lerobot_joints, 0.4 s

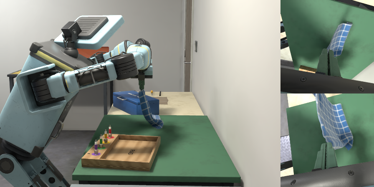R joints 133 1 -88 84 -72 63 -7, 447 181 223, 0 51 -86, 100 1 0, 1. L joints 128 77 -78 99 -66 102 -63, 443 416 222, 0 -34 -94, 100 -1 0, 2. Torso joints 387. Base. Camera 506 -1806 557, -3 98 -18, 100 3 0
{"right_j1.pos": 133.5, "right_j2.pos": 0.8, "right_j3.pos": -87.8, "right_j4.pos": 84.4, "right_j5.pos": -71.9, "right_j6.pos": 63.4, "right_j7.pos": -6.7, "right_grip.pos": 0, "left_j1.pos": 127.5, "left_j2.pos": 77.3, "left_j3.pos": -78.1, "left_j4.pos": 98.8, "left_j5.pos": -65.8, "left_j6.pos": 101.7, "left_j7.pos": -62.5, "left_grip.pos": 2, "t1.pos": 386.5, "forward.pos": 0.0, "left.pos": 0.0, "turn_left.pos": 0.0}

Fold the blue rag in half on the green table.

{"right_j1.pos": 131.6, "right_j2.pos": 1.9, "right_j3.pos": -93.4, "right_j4.pos": 99.1, "right_j5.pos": -80.9, "right_j6.pos": 54.8, "right_j7.pos": 7.1, "right_grip.pos": 0, "left_j1.pos": 120.9, "left_j2.pos": 89.7, "left_j3.pos": -80.0, "left_j4.pos": 113.5, "left_j5.pos": -66.4, "left_j6.pos": 93.1, "left_j7.pos": -63.6, "left_grip.pos": 5, "t1.pos": 386.4, "forward.pos": 0.0, "left.pos": 0.0, "turn_left.pos": 0.0}
